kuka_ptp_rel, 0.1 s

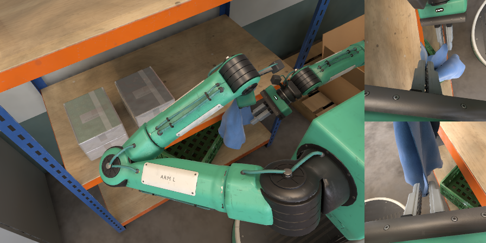R joints 59 40 -85 134 47 -42 19, 384 44 650, 15 80 -58, 98 -19 0, 13. L joints 68 42 -48 144 80 -95 -21, 392 94 809, 30 -43 -85, -84 31 -45, 3. Torso joints 350. Camera 5 480 1412, 54 -23 -81, -49 -87 -7

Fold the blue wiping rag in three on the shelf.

R: GRIP(0.3)
L: GRIP(0.0)
